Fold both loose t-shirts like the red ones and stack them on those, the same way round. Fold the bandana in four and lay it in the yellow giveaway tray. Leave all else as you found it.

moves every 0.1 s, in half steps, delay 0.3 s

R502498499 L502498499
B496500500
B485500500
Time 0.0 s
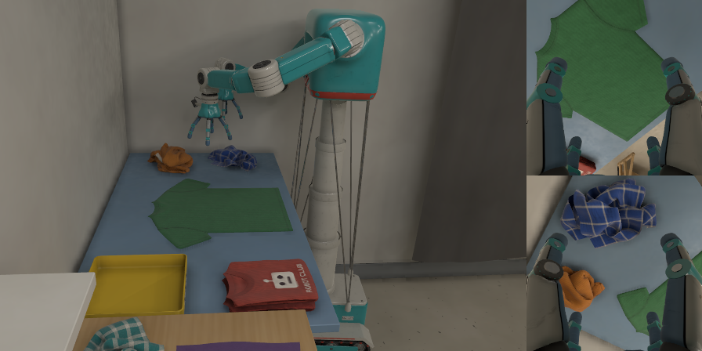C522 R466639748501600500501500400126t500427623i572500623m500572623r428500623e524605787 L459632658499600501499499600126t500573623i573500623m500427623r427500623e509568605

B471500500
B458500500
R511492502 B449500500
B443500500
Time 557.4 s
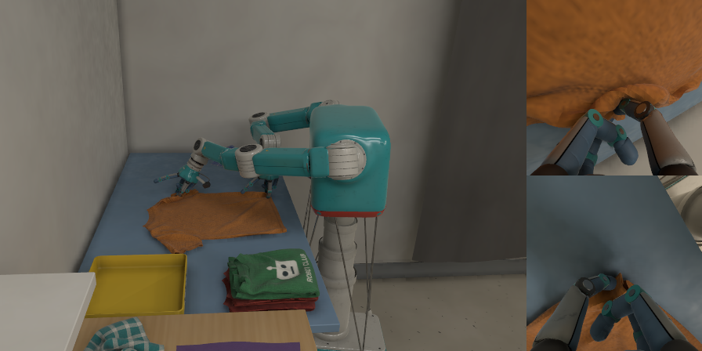C522 R515695670499600502517502401004t500494622i483500579m500511622r402500606e506644741 L427694661451586487526500403001t500506622i483500579m500491622r402500606e499638612

Rm500491496
L500498500500502500500
L499490503503508501500
L498482507508514503500e482492464
L496476512510520505500
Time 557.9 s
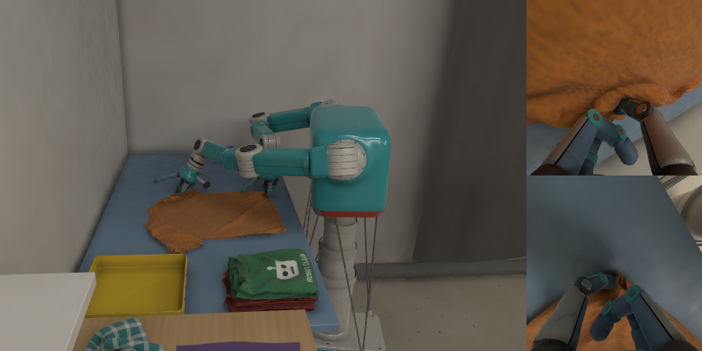C522 R515695670499600502517502401003t500493623i483500579m500509622r402500606e506644741 L427694661451586487525500403001t500506622i483500579m500491622r402500606e499638612

L496474517511526506500
L495482519512530508500
L493486522511534511500
L493490526509534512500
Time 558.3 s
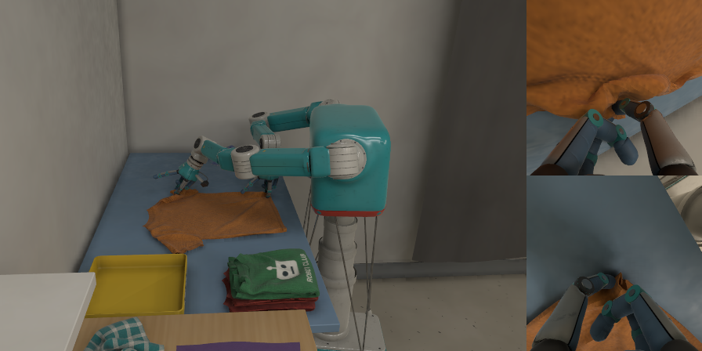C522 R515695670499600502517502401003t500493623i483500579m500509622r402500606e506644741 L426690664447585500511507401001t500506622i483500579m500491622r402500606e495637604

L494492528510532513500
L493494526508530514500
L495496526505528513500
L494496524502524512500
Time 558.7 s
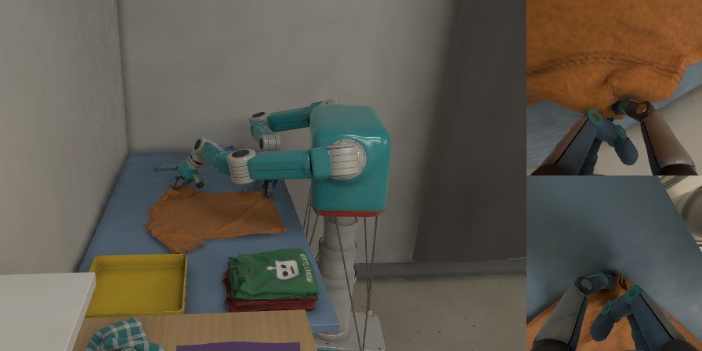C522 R515695670499600502517502401003t500493623i483500579m500509622r402500606e506644741 L425688670442579520485514402001t500506621i483500579m500491622r402500606e493638598

L495498519502518510500
L498498511502510506500
hold
hold
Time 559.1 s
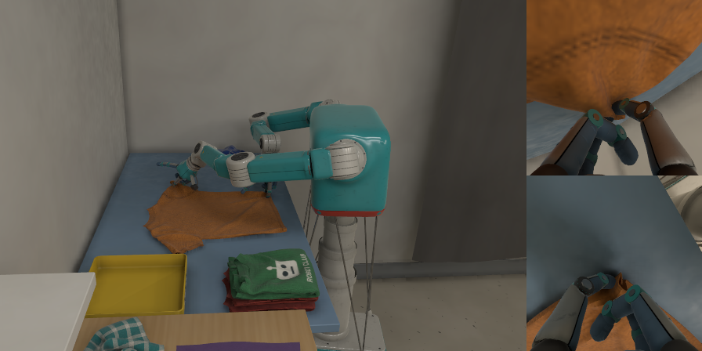C522 R515695670499600502517502401003t500493623i483500579m500509622r402500606e506644741 L423688675440573533467514407001t500505621i483500579m500491623r402500606e493640597

hold
hold
hold
L499498498
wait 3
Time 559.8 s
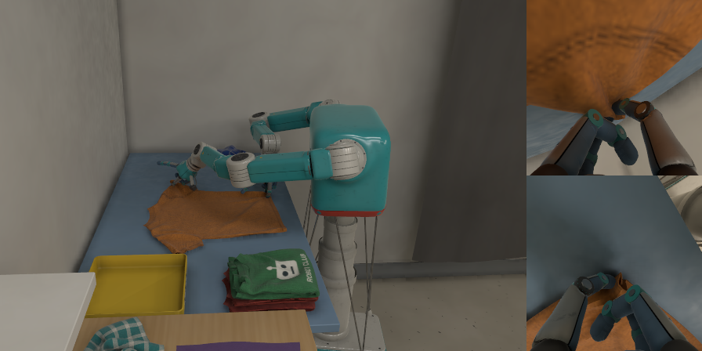C522 R515695670499600502517502401003t500493623i483500579m500509622r402500606e506644741 L423688675440572534465515407001t500505621i483500579m500491623r402500606e493640597

R501498502502500499500 L502486495502498499500
R503496501504500500500 L504476488504494499500
R502492499507500502500 L504470481505494496500
R502490499507500502500 L506468476505492496500
R502488499509500501500 L506466472507492495500
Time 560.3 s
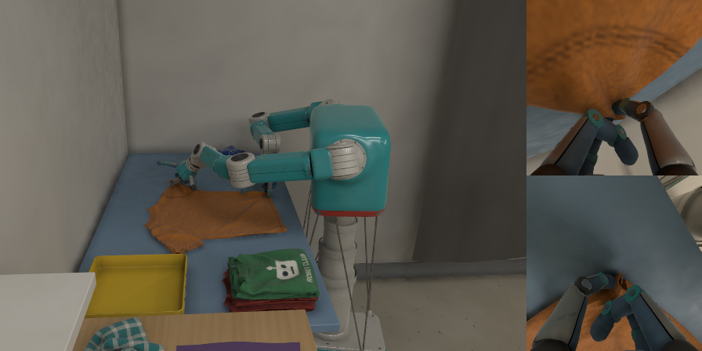C522 R515695670500600502517502401003t500493623i483500579m500509622r402500606e506644741 L423687675440572534466515407001t500505621i483500579m500491623r402500606e493640596

R503488497509500501500e487478477 L506466472508490493500
R502486495510500503500e484470476 L507466467510488492500
R502486495511500502500e485468472 L509466462512488491500
R504486494513500501500e486472465 L509470458513488489500
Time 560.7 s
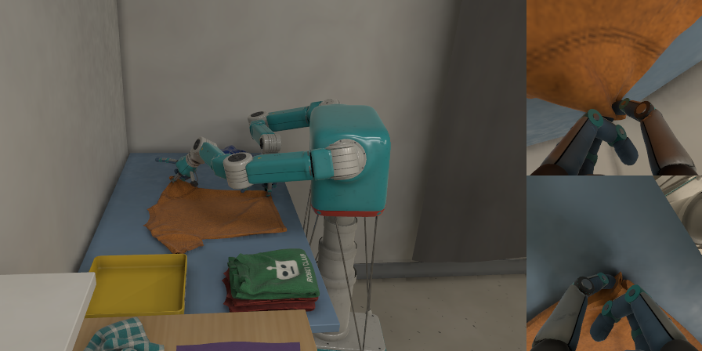C522 R515693670499600508517509402002t500493623i483500579m500509622r402500606e504641737 L424680669440573534473521406001t500505621i483500579m500491623r402500606e490637587

R504486494515500501500e485468461 L510474453515486488500e497492448
R502488493518500502500e485460456 L510476449516486487500
R501488491520500501500e486452447 L512478442520486486500
R504488488522500500500e488452442 L513482439523484482500
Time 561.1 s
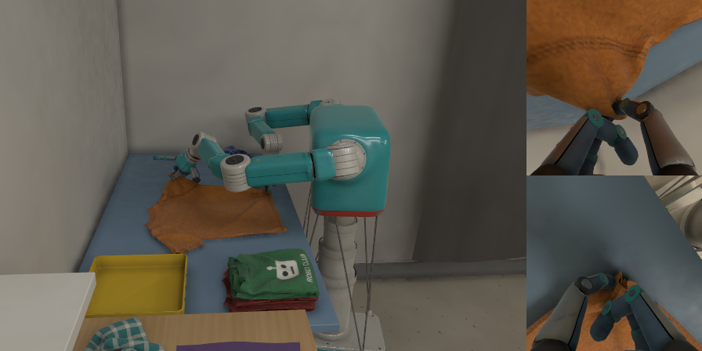C522 R515691669498598517517518403002t500493623i483500579m500509622r402500606e501634730 L425674661443574535484531406001t500505621i483500579m500491623r402500606e489636577

R504490488523502499500e492454436 L514486437527484481500
R505492490523500499500e497456437 L513490439527486481500
R504496488523500499500e501462435 L514498441524488480500
R504498488523500499500e504466434 L513510446524488480500
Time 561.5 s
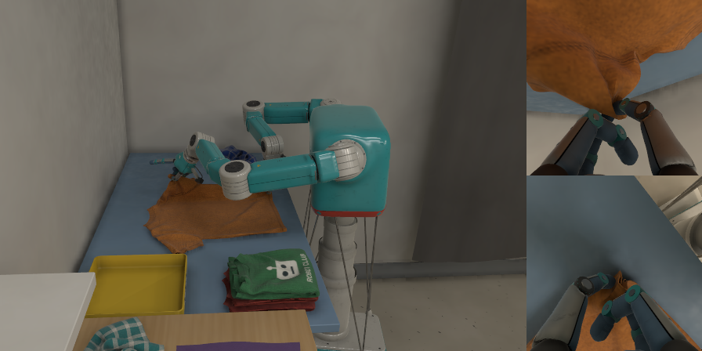C522 R515689668497595533516532407002t500493623i483500579m500508622r402500606e498624717 L428670648448575540499547412001t500505621i483500579m500491623r402500606e491637562

R504500488525500499500e508470428 L512520448524490480500
R503500486525498499500e511476434 L511526451523490482500
R504500488521498498500e511492446 L510530455521492483500
R505500490517498500500e509512458 L511530461519494484500
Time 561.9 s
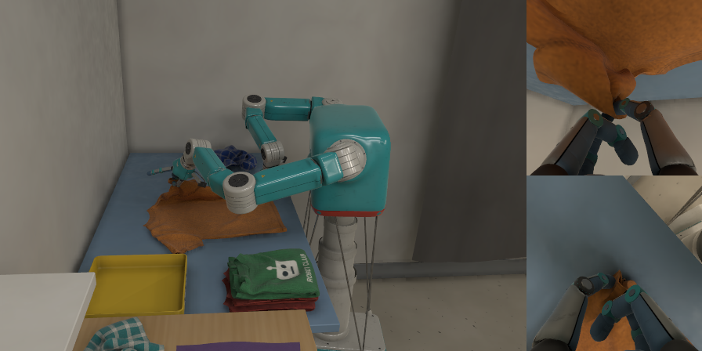C522 R516688666498588547516547413002t500493623i483500579m500508622r402500606e498617707 L430670637454574549513560421001t500505621i483500579m500491623r402500606e494641551

R505504490516500498500e508522465 L508532467518494485500
R503504490514500499500e507522469 L508534471516494485500
R502504493511498500500 L506530472513496489500
R502506495509498501500 L507530478510496492500
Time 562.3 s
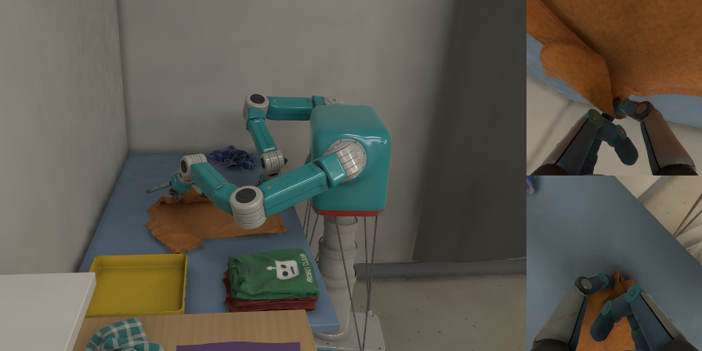C522 R516688664498579561518560422002t500493623i483500579m500508622r402500606e500615695 L432677628460571558526569433001t500505621i483500579m500491623r402500606e500647542

R502506495508500499500 L506528483510496492500
R502504495506500500500 L505526485508498493500
R503504497506498500500e503520492 L504522488504498494500
Re502518495 L504512494503498497500
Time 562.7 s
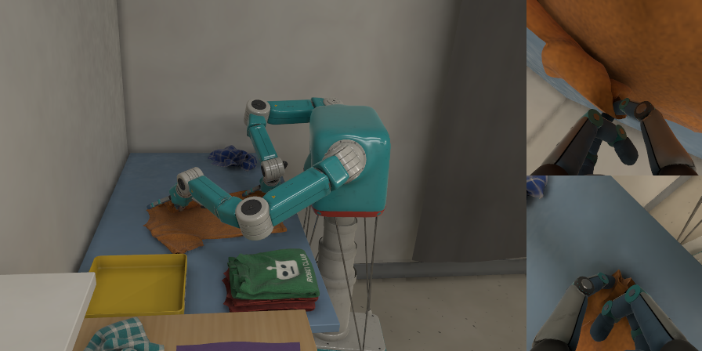C522 R516690662498573568519567429002t500493623i483500579m500508622r402500606e502619688 L434685621464568564536573442001t500505621i483500579m500491623r402500606e505654537

hold
L502498499
hold
hold
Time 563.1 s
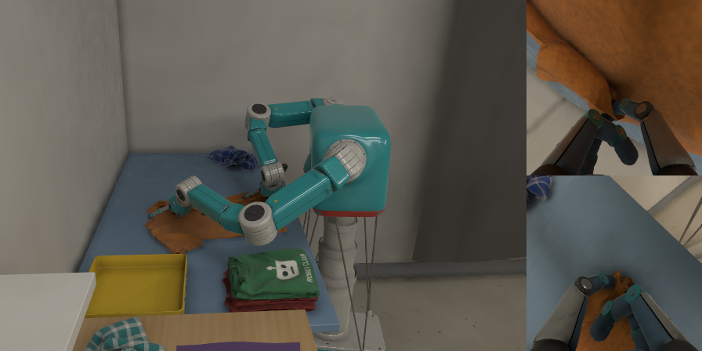C522 R517691661498570571520570431002t500493623i483500579m500508622r402500606e503622687 L434689619466567566539574445001t500505621i483500579m500491623r402500606e507656537

hold
R502498493496500501500 L502498499
R503498486493500503500 L503498497
R506498483493500503500e501508497 L502500495
R507498484493498503500e500514500 L502500495
hold
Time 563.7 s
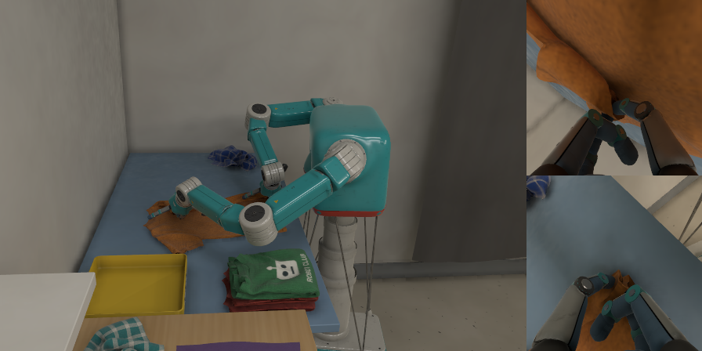C522 R517691660498572570519569430002t500493623i483500579m500508622r402500606e503622687 L434689619466567566539574445001t500505621i483500579m500491623r402500606e507656537

hold
hold
hold
hold
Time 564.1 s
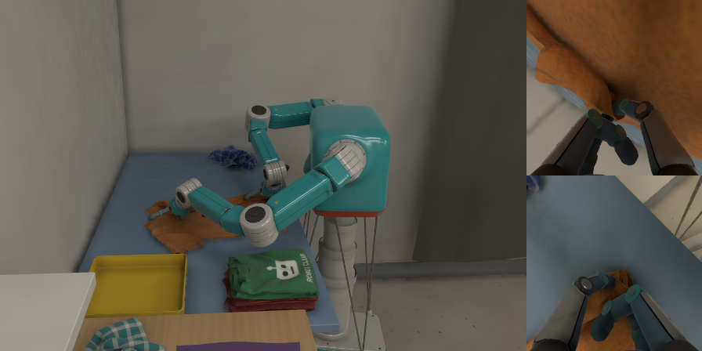C522 R517691658496575567519566427002t500493623i483500579m500508622r402500606e503623687 L435690618466567566539574445001t500505621i483500579m500491623r402500606e507656536

Lt500505500m500494500
Lm500493500
Lt500504499m500493500
Lt500501499m500493500
Lm500492500
Lm500492500
Lm500491501
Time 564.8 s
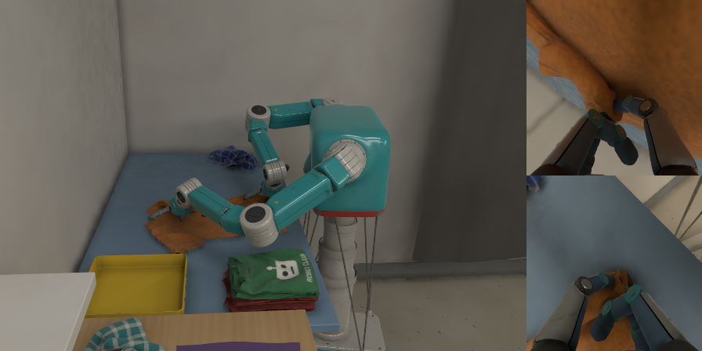C522 R517691658496574567519566427002t500493623i483500579m500508622r402500606e503623687 L434690618466567566539574445010t500510621i483500579m500486622r402500606e507656536

Lm500490501
Lm500489501
Lm500489500
Lm500492500
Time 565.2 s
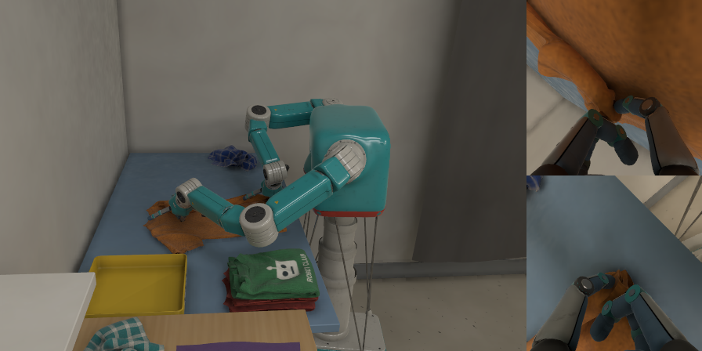C522 R517691658496574567519566427002t500493623i483500579m500508622r402500606e503623687 L434690618466567566539574445019t500509620i483500579m500478622r402500606e507656536

hold
Rt500495500m500505501
Rt500488501
Rt500488501
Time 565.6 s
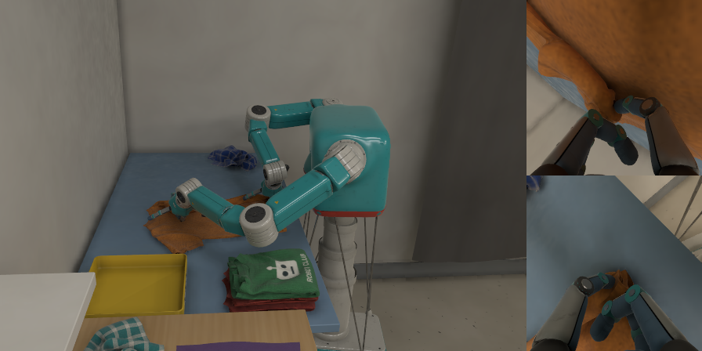C522 R517691658496574567519566427002t500493623i483500579m500508622r402500606e503623687 L434690618466567566539574445031t500509620i483500579m500465623r402500606e507656536

Rt500488501
Rt500488500
Rt500489499
Rt500494498
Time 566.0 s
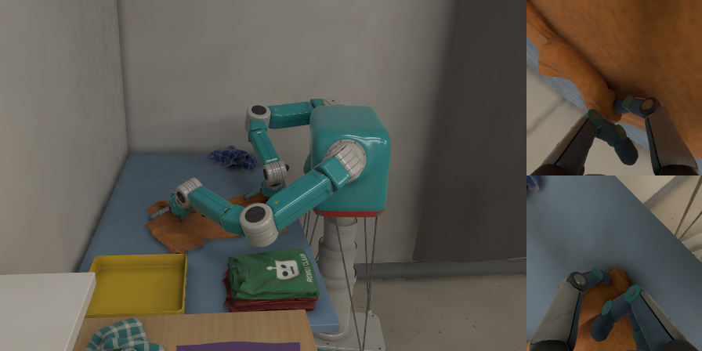C522 R517691658496574567519566427017t500481624i483500579m500512623r402500606e503623687 L434690618466567566539574445032t500509620i483500579m500464623r402500606e507656536

Rt500499498
hold
Rt500498501
hold
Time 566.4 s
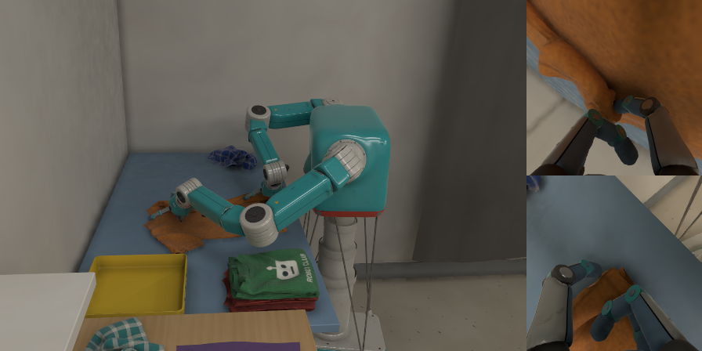C522 R517691658496574567519566427029t500471623i483500579m500513623r402500606e503623687 L434690618466567566539574445032t500509620i483500579m500464623r402500606e507656536

hold
R502494499494500502500 L503494501495500498500
R501492497488500502500e495480515 L505490502488498496500
R500492500485500499500e494470517 L505488502483498496500
R500492500483500500500e494470517 L504488500481498495500
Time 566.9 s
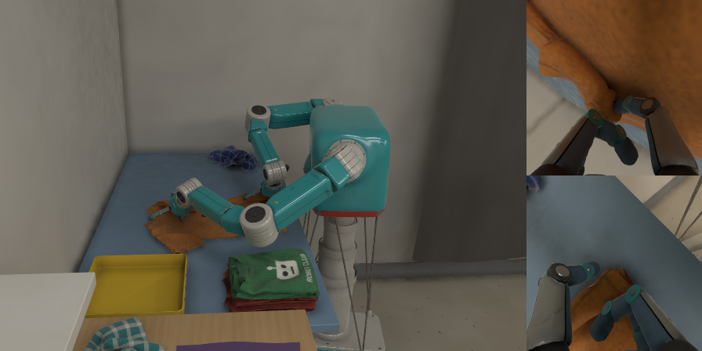C522 R517691658496575566519566427031t500469623i483500579m500513623r402500606e503623687 L435690618466568566540573445032t500509620i483500579m500464623r402500606e507656536

R499492498481500501500 L504490500481496495500
R499490498479498502500 L505488502479496495500
R500492500478498500500 L507488502476496494500
R500492500478500500500 L508490503476496492500
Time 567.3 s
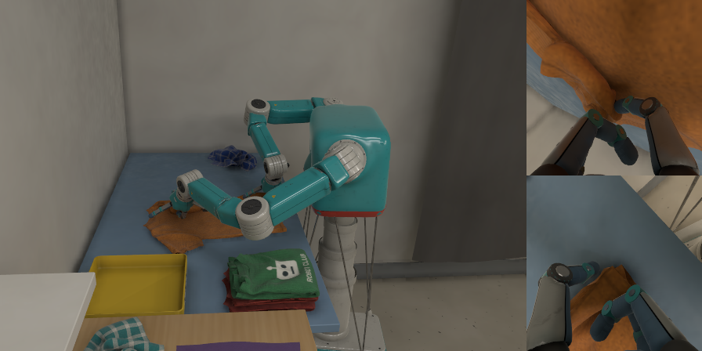C522 R517690657495583555518555419031t500469623i483500579m500513623r402500606e501617692 L435688618468578554544563436032t500510620i483500579m500464623r402500606e503651538

R499494498478500498500 L508492503476496492500
R499496498476500499500 L508494503474496493500
R500496500473500498500 L508496505471496492500
R498498501473500496500e494516556 L509498507469494493500
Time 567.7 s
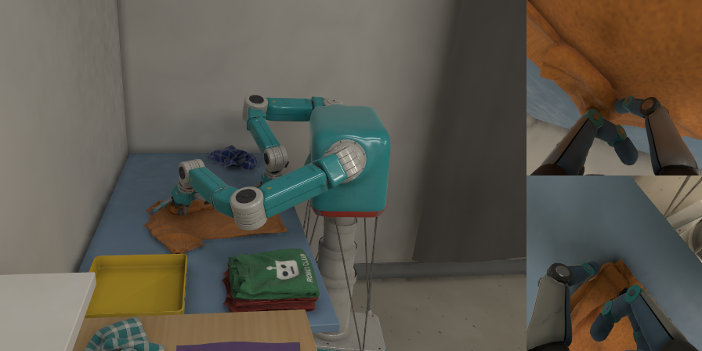C522 R516689657495591541519541411031t500469623i483500579m500513623r402500606e499616700 L437687619471587539549549427032t500510620i483500579m500464623r402500606e499645543

R496500501471500496500 L510502509467494492500
R496502501469500497500 L511506511465496492500
R496504501471500496500 L511508513467496492500
R498506501474500495500 L511508513469496493500
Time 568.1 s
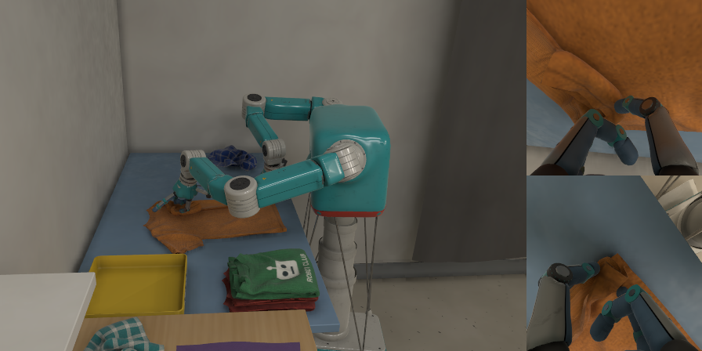C522 R516690656497597524520524405031t500469623i483500579m500513623r402500606e498617709 L438687619474595520553531421033t500510620i483500579m500464623r402500606e495641549

R499504498481500496500 L513506510476496494500
R500502496489500498500 L515502505482498498500
R501502487 L517500493489498500500
R505500479498500501500 L517500483494500500500
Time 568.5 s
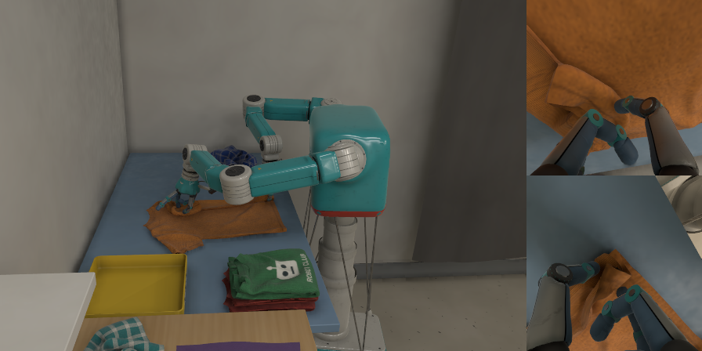C522 R515691656500600502520502402031t500469623i483500579m500513623r402500606e498622723 L441690621480598494558507419033t500509620i483500579m500464623r402500606e490637564

R507500469 L519502471497500499500
R507500463 L521500466497500499500
R506498461 L523498465
R505498464 L524498467
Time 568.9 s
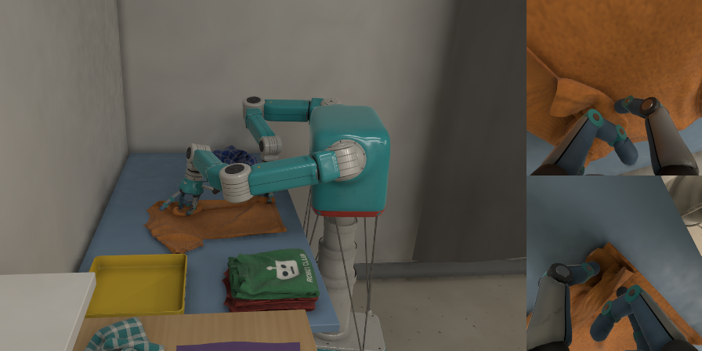C522 R516692652500600500520499402031t500469623i483500579m500513623r402500606e498624720 L444691618480597488558502419033t500509620i483500579m500464623r402500606e491637562

R506498466 L523496470
R507498463 L523496470
R507498463 L523496470
R507498467 L521496470
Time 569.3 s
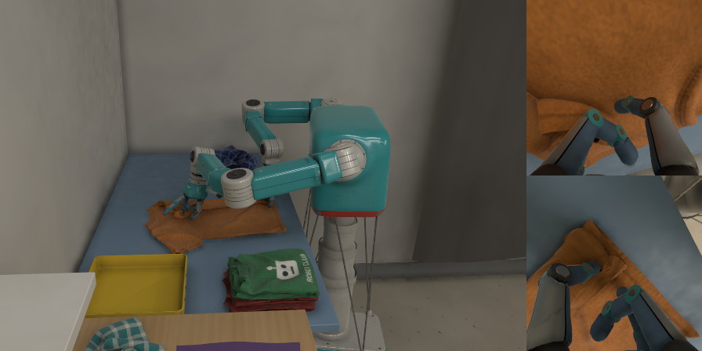C522 R516692643500600500520500402031t500469623i483500579m500513623r402500606e498624712 L449691611480597487558501419033t500509620i483500579m500464623r402500606e493637554

R505496474 L518496474e509492473
R505492479 L515492477
R504486481 L512486482502502499500
R500480483 L512482482504504499500
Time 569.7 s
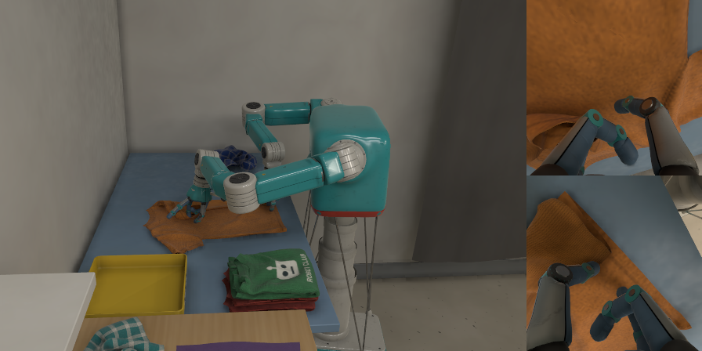C522 R517692636500600500520500402031t500469623i483500579m500513623r402500606e498625705 L453691605481597487558501419033t500509620i483500579m500464623r402500606e495637547

R499472486 L511474483504506499500
R498466488 L508468486504508500500
R498464490 L506466489504510500500
R496464491 L506466489504510500500
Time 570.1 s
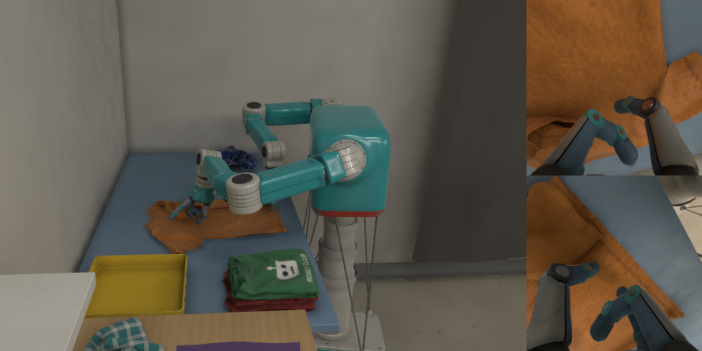C522 R517689633500600500520500402031t500469623i483500579m500513623r402500606e499624702 L455688601481598489556502417033t500509620i483500579m500464623r402500606e496635543

R497464493 L506466489504508500500
R496464495 L505468490504508500500
R496466495 L504470494504508500500
R497472497 L502474495503506501500
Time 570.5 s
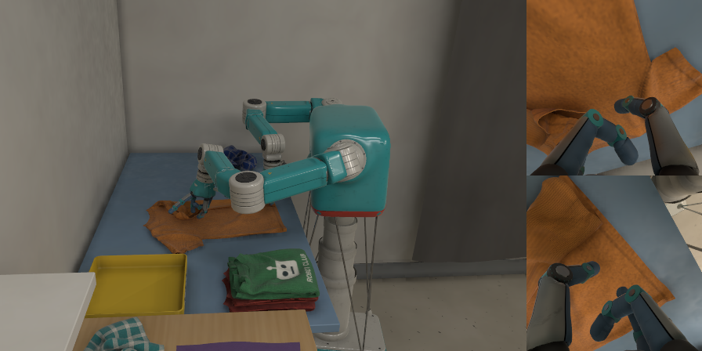C522 R516682631500600500520500402031t500469623i483500579m500513623r402500606e499620701 L456681598480598494550505414033t500509620i483500579m500464623r402500606e498632538

R499482498 L503484497
L502492499500502500500
hold
hold
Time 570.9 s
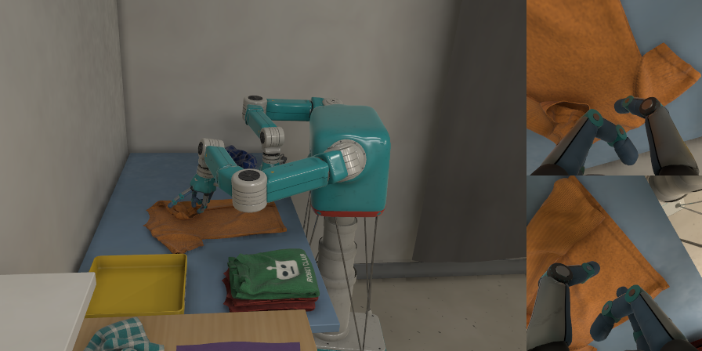C522 R515676630500600500520500402031t500469623i483500579m500513623r402500606e499617700 L457676597479598497546507412033t500509620i483500579m500464623r402500606e500629535

L502498499
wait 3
R500500500
hold
R502498499
hold
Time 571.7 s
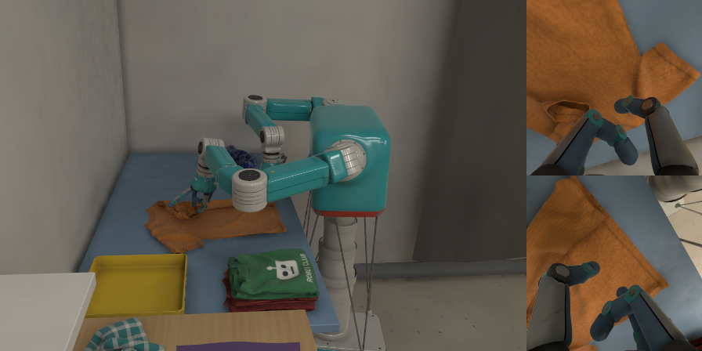C522 R515676630500600500520500402031t500469623i483500579m500513623r402500606e499616700 L457676597479598497545507411033t500509620i483500579m500464623r402500606e500629534

R503496501 L501496502
B500500502
R501498502 L500498504 B500500504
R501498502500502500500 L500498504 B500500507
R501498504 L500496504500502500500 B500500510
R501496504 L498496507 B500500512
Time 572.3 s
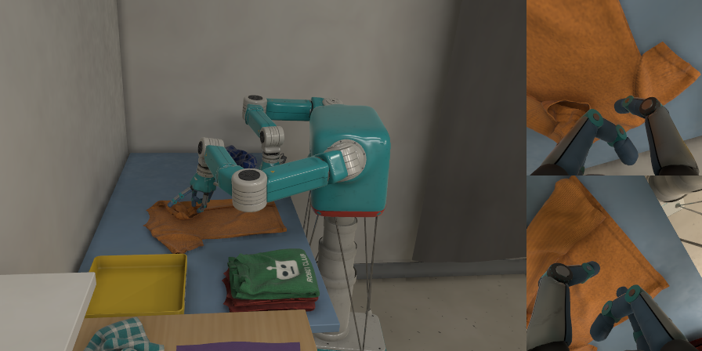C522 R515676630500600500520500402031t500469623i483500579m500513623r402500606e499616700 L456676597479598497546507411033t500509620i483500579m500464623r402500606e500629535

R498498505500502500500 L495498510500502500500 B499501514
R497498508500504500500 L495498515500504500500 B499501515
R497498510500506500500 L495496519500504500500 B499502516
R497496510500506500500 L491496521500506500500 B499503517
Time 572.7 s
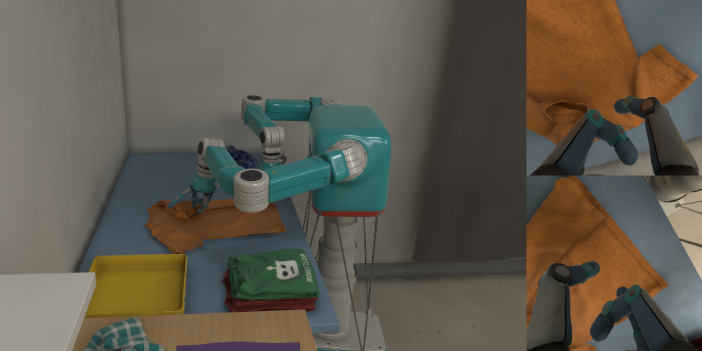C522 R515676629500600500522500402031t500469623i483500579m500513623r402500606e497617699 L457676596480598497547507412033t500509620i483500579m500464623r402500606e503629534

R496498512500506500500 L488498524500506500500 B499503519
R496498512500506500500 L489498526501506502500 B499504521
R497498514500506500500 L489498528501508502500 B499505521
R495496515501508502500 L487496528500508500500 B499506522
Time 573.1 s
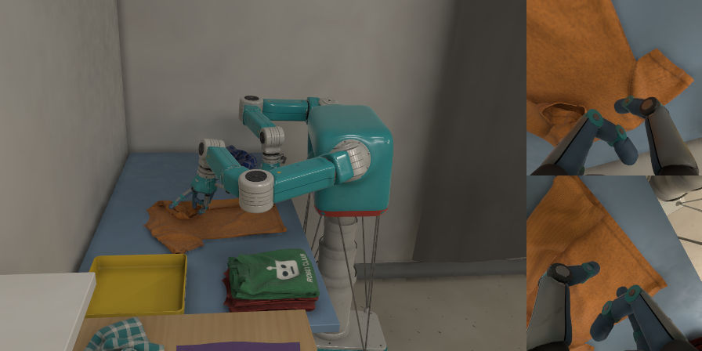C522 R516676629500600500522499403031t500469623i483500579m500513623r402500606e494617698 L458676594480598497548507412033t500509620i483500579m500464623r402500606e506630535

R495498515501508502500 L484496532500508500500 B498507523
R496498517500508500500 L485496534500508500500 B498508524
R496498517500508500500 L487496533500508500500 B498509526
R493496516500508500500 L484498532500508500500 B498510526
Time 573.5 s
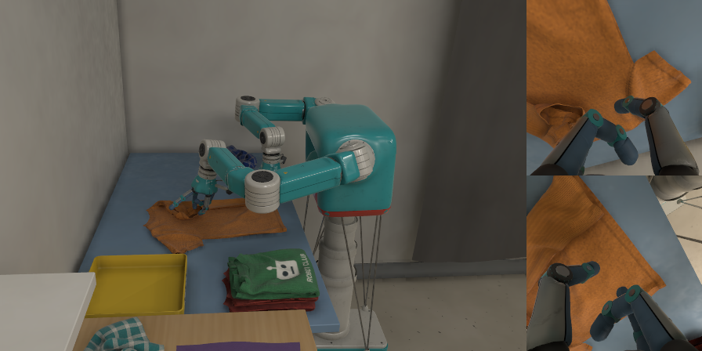C522 R515676628500600500523500403031t500469623i483500579m500513623r402500606e491616696 L458676593480598497549507413033t500509620i483500579m500464623r402500606e510630536

R494498517500510500500 L483498534501510502500 B498511526
R496498519500510500500 L484496536501510502500 B499512526
R495498519500510500500 L483496539500510500500 B499513525
R494496517500510500500 L483498539500510500500 B498514524
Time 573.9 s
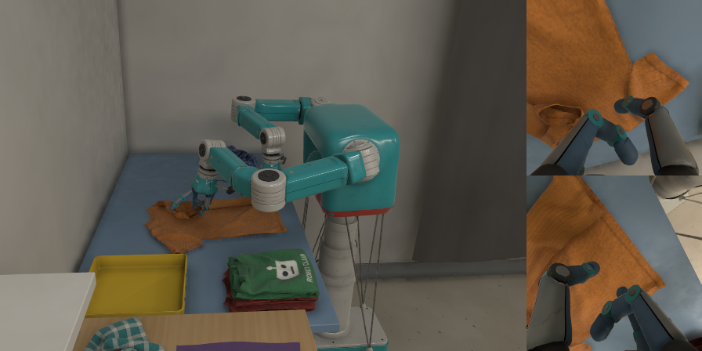C522 R515676628500600500524500403031t500469623i483500579m500513623r402500606e487616694 L458676593480598497549507413033t500509620i483500579m500464623r402500606e515630539

R495496519500510500500 L484498541500508500500 B498515524
R496496519500508500500 L488496535500508500500 B499516526
R495498515500508500500 L486496531500508500500 B499517525
R495498515500508500500 L484498532500508500500 B499518522
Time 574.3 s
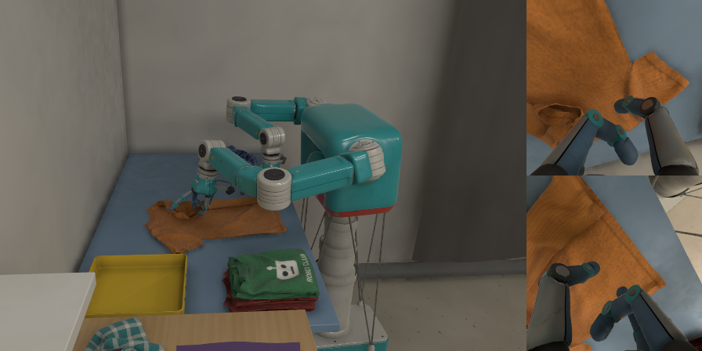C522 R515676628500600500523500403031t500469623i483500579m500513623r402500606e484616693 L458676593480598497549507413033t500509620i483500579m500464623r402500606e517630541

R498498518500508500500 L486496536501508502500 B500519522
R498498516500508500500 L488496530501508502500 B500519522
R494498513500508500500 L487498527500508500500e487490527 B501520519
R497498514500506500500 L490496530498508501500 B501521519
